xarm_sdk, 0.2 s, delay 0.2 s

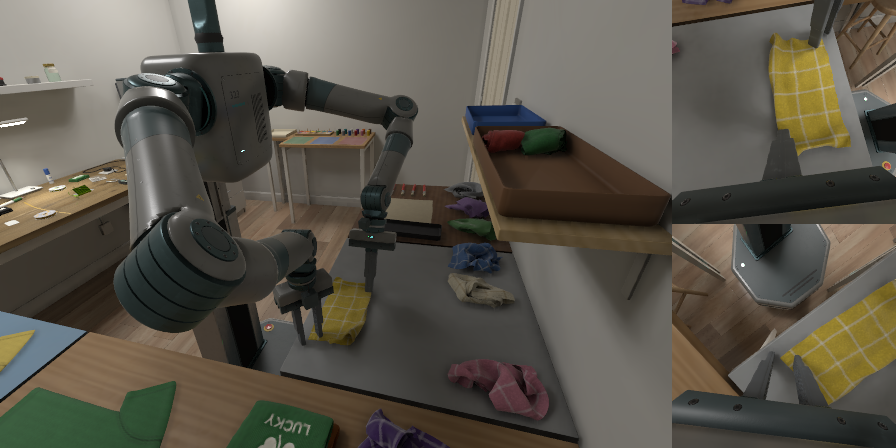R 339 -242 774, 1 2 -100, 71 70 2, 35. L 447 -37 779, -1 -37 -93, -100 0 1, 0. Camera 591 -769 1377, -27 85 -46, 96 28 -5
right.set_servo_cartesian([339.1, -242.3, 774.0, 178.7, -0.2, 134.8])
right.set_gripper_position(230)
left.set_servo_cartesian([446.6, -37.1, 779.5, 179.7, -22.0, -90.0])
left.set_gripper_position(0)

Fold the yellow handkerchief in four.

right.set_servo_cartesian([339.2, -242.0, 770.4, 178.7, -0.2, 134.8])
left.set_servo_cartesian([446.4, -38.9, 774.8, 179.7, -22.1, -90.0])
